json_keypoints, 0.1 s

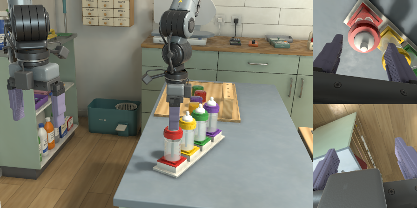R 369 -436 282, 0 0 -100, -94 -35 0, 94. L 446 -23 165, 0 0 -100, -56 83 0, 69. Base. Camera 1056 -884 605, -58 74 -35, 78 63 2
{"right": {"points": [369.7, -436.2, 401.6, 422.8, -416.5, 281.5, 315.8, -455.8, 281.8]}, "left": {"points": [446.0, -22.5, 285.3, 421.3, 13.8, 165.1, 471.3, -59.8, 165.5]}, "base": [0.0, 0.0, 0.000]}

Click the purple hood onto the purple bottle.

{"right": {"points": [369.6, -436.2, 401.8, 422.7, -416.5, 281.6, 315.7, -455.8, 282.0]}, "left": {"points": [438.6, -6.4, 323.4, 411.4, 31.2, 203.1, 466.4, -45.0, 203.6]}, "base": [0.0, 0.2, 0.000]}
